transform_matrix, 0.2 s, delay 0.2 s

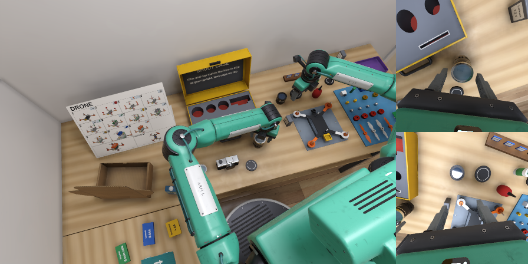R 518 -403 150, 0 0 -100, 14 -99 0, 67. L 449 -156 84, -1 0 -100, -77 -63 1, 66. Base. Camera 189 226 1097, 39 -14 -91, -49 -87 -8
right matrix: 0.990 0.139 0.002 0.518 0.139 -0.990 0.003 -0.403 0.003 -0.002 -1.000 0.150; gripper: 0.067
left matrix: 0.633 -0.774 -0.006 0.449 -0.774 -0.633 -0.003 -0.156 -0.001 0.007 -1.000 0.084; gripper: 0.066
base: 0.000 0.000 0.000

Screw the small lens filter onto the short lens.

right matrix: 0.989 0.147 0.000 0.510 0.147 -0.989 -0.005 -0.295 -0.001 0.004 -1.000 0.139
left matrix: 0.658 -0.753 -0.006 0.431 -0.753 -0.658 -0.002 -0.071 -0.002 0.006 -1.000 0.116
